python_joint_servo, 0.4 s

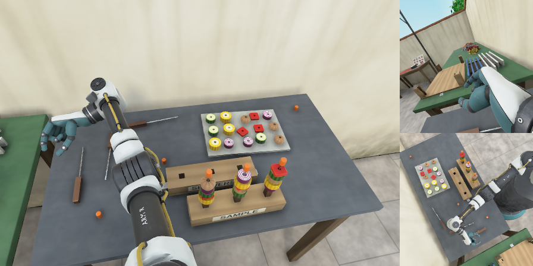R joints 60 23 42 88 -97 -17, 606 -212 167, -37 80 -47, 85 50 17, 17, tips 15 25 124, 15 69 125, 6 43 75, -10 40 66, -21 39 59. Torso joints 299. Base. Camera -8 -178 791, 44 -48 -76, -71 -70 4
arm.servo_j([1.056, 0.396, 0.737, 1.528, -1.690, -0.302])
arm.gripper.move(0.017)
arm.move_thumb(0.015, 0.025, 0.124)
arm.move_index(0.015, 0.069, 0.125)
arm.move_middle(0.006, 0.043, 0.075)
arm.move_ring(-0.010, 0.040, 0.066)
arm.move_little(-0.021, 0.039, 0.059)
torso.move(0.299)
base.move(0.000, 0.000, 0.000)

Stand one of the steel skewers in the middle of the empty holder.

arm.servo_j([0.986, 0.370, 0.941, 1.348, -1.740, -0.407])
arm.move_thumb(0.015, 0.024, 0.124)
arm.move_middle(0.006, 0.044, 0.074)
arm.move_ring(-0.010, 0.040, 0.067)
